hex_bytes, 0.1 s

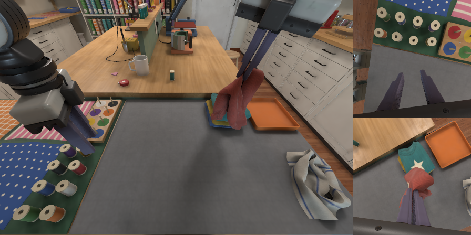R 175 163 320, -1 97 24, 81 15 -57, 4. L -227 286 193, 0 100 0, -36 0 93, 41. Base. Head 0 46. Camera 1257, 0 72 70, 100 0 0

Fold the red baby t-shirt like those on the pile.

84D7ED80782A80A896FFF800800800800800800AEB800800800800800
